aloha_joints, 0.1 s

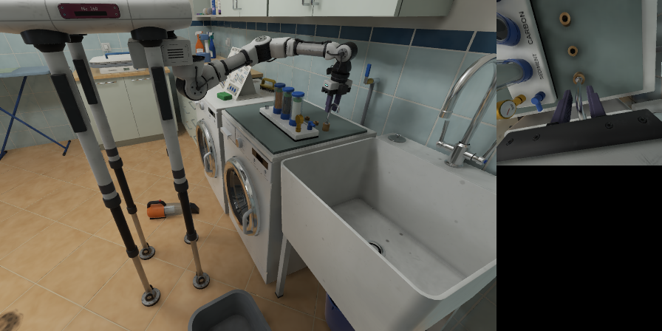R joints -13 109 96 75 -108 -95 -153, 779 -236 966, -1 10 -99, 100 3 0, 28. Torso joints 584. Base. Camera 78 -1023 1307, 31 78 -53, 93 -38 -1
[-0.225, 1.907, 1.672, 1.317, -1.879, -1.656, -2.677, 0.25, 0.584, 0.000, 0.000, 0.000]

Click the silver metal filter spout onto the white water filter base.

[-0.225, 1.906, 1.672, 1.318, -1.878, -1.656, -2.677, 0.00, 0.584, 0.000, 0.000, 0.000]
